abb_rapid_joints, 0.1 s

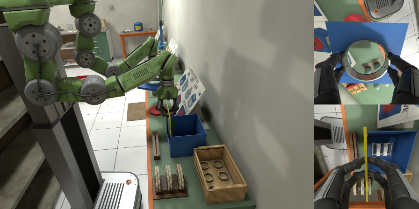R joints -20 -16 81 44 55 -141 67, 479 -54 211, 0 0 -100, 99 13 0, 0, tips 18 -6 144, 18 7 144, -18 6 144, -18 -6 144. L joints 34 -21 57 81 105 164 49, 375 399 183, 0 0 -100, -93 37 0, 96, tips 19 55 147, 18 -57 148, -18 -57 148, -18 55 148. Torso joints 808. Base. Camera 504 -793 699, -9 86 -51, 100 6 -6
T_ROB_R: MoveAbsJ [-19.5,-15.7,81.2,44.1,55.0,-141.0,66.9], vmax, fine, tool0;
T_ROB_R: g_MoveTo 0.0;
T_ROB_R: Set_thumb [18.4,-6.3,144.0];
T_ROB_R: Set_index [18.4,6.5,143.7];
T_ROB_R: Set_middle [-18.4,6.5,143.7];
T_ROB_R: Set_ring [-18.4,-6.4,143.6];
T_ROB_L: MoveAbsJ [34.4,-20.7,57.4,81.4,105.4,164.4,49.3], vmax, fine, tool0;
T_ROB_L: g_MoveTo 96.2;
T_ROB_L: Set_thumb [18.6,55.2,146.9];
T_ROB_L: Set_index [18.4,-56.9,147.7];
T_ROB_L: Set_middle [-18.4,-56.7,147.9];
T_ROB_L: Set_ring [-18.4,55.3,147.8];
Set_torso [808.2];
Set_base [0.0,0.0,0.0];

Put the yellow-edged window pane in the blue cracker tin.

T_ROB_R: MoveAbsJ [-19.4,-14.8,75.5,46.1,51.1,-135.7,62.8], vmax, fine, tool0;
T_ROB_R: Set_thumb [18.4,24.5,121.9];
T_ROB_R: Set_index [18.4,-35.3,108.8];
T_ROB_R: Set_middle [-18.4,-35.1,108.9];
T_ROB_R: Set_ring [-18.4,35.0,108.8];
T_ROB_L: MoveAbsJ [34.4,-20.8,57.6,81.3,105.3,164.5,49.2], vmax, fine, tool0;
T_ROB_L: g_MoveTo 81.3;
T_ROB_L: Set_thumb [18.0,22.6,144.0];
T_ROB_L: Set_index [20.4,-10.0,141.8];
T_ROB_L: Set_middle [-16.4,-10.7,142.0];
T_ROB_L: Set_ring [-16.4,12.3,142.8];
